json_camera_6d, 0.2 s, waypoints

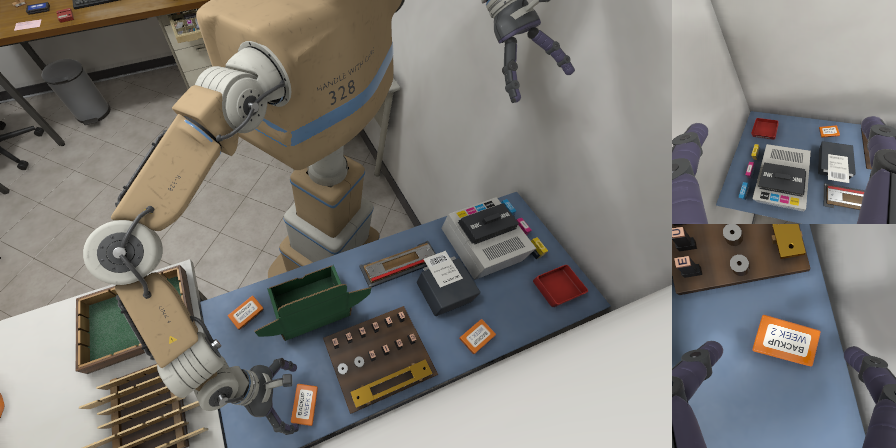R -96 381 760, 48 47 74, 10 81 -58, 104, tips 0 -60 146, 0 60 147. L 388 -269 646, 46 89 6, -84 46 -28, 126, tips 0 75 146, 0 -74 147. Base. Camera 941, 0 -52 -85
{"right": {"position": [-0.096, 0.381, 0.760], "rotation": [0.870, -0.354, -0.343, 0.098, 0.806, -0.584], "gripper": 0.104, "thumb": [0.000, -0.060, 0.146], "index": [0.000, 0.060, 0.147]}, "left": {"position": [0.388, -0.269, 0.646], "rotation": [0.272, -0.081, -0.959, -0.845, 0.457, -0.278], "gripper": 0.126, "thumb": [0.000, 0.075, 0.146], "index": [0.000, -0.074, 0.147]}, "base": [0.000, 0.000, 0.000]}

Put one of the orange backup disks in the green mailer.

{"right": {"position": [-0.091, 0.405, 0.778], "rotation": [0.845, -0.210, -0.491, -0.097, 0.844, -0.528], "gripper": 0.104, "thumb": [0.000, -0.060, 0.145], "index": [0.000, 0.060, 0.146]}, "left": {"position": [0.389, -0.269, 0.646], "rotation": [0.272, -0.082, -0.959, -0.845, 0.457, -0.278], "gripper": 0.126, "thumb": [0.000, 0.075, 0.146], "index": [0.000, -0.074, 0.147]}, "base": [0.000, 0.000, 0.001]}
